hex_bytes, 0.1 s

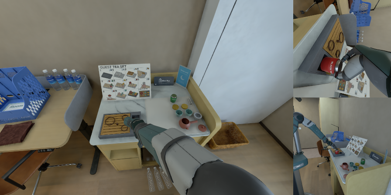R -76 598 391, 24 74 63, -93 0 36, 25, tips 15 19 124, 15 72 125, 6 45 63. Base. Head 60 45. Camera 695, 0 70 71, 100 0 0

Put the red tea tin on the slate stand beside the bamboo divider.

81280281A800800800E63800800800800800800800800800800800800800800
